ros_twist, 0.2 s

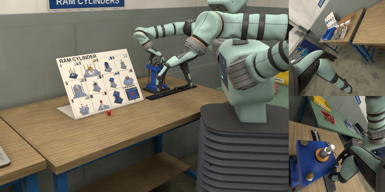R 420 -424 157, 1 1 -100, -98 20 0, 12, tips 14 22 90, 15 56 91, 6 37 57. L 329 436 308, 0 0 -100, -94 -35 0, 81, tips 13 10 103, 18 -89 104, 3 -90 105. Base. Camera 345 1296 576, 8 -94 -33, -100 -9 1

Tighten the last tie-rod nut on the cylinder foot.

right_twist: {linear: {x: -0.003, y: 0.001, z: 0.001}, angular: {x: -0.01, y: 0.00, z: 1.97}}
right_gripper: {position: 0.012}
right_thumb: {thumb_x: 0.000, thumb_y: 0.000, thumb_z: 0.000}
right_index: {index_x: 0.000, index_y: 0.000, index_z: 0.000}
right_middle: {middle_x: 0.000, middle_y: -0.001, middle_z: 0.011}
left_twist: {linear: {x: -0.002, y: 0.002, z: 0.000}, angular: {x: 0.00, y: 0.00, z: 0.00}}
left_gripper: {position: 0.081}
left_thumb: {thumb_x: 0.000, thumb_y: 0.000, thumb_z: 0.000}
left_index: {index_x: 0.000, index_y: 0.000, index_z: 0.000}
left_middle: {middle_x: 0.000, middle_y: 0.000, middle_z: 0.000}
cmd_vel: {linear: {x: 0.000, y: 0.000}, angular: {z: 0.00}}
